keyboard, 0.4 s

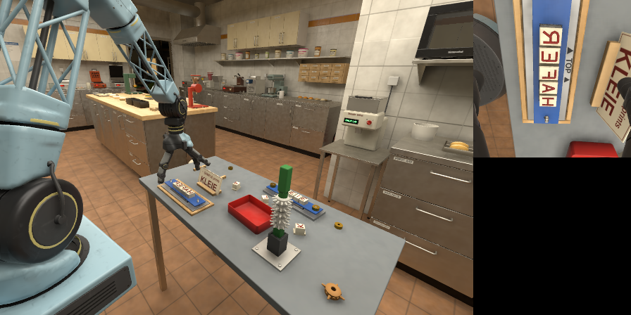R -232 401 832, 3 100 1, 72 -3 69, 152, tips 0 -89 177, 30 125 157, 0 87 179, -30 124 158. Camera 1313, 1 37 93, 100 -2 0

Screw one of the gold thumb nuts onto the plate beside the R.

> d37 r19 w48 q4 x30 thumb 0 11 -1 middle 0 -15 -1
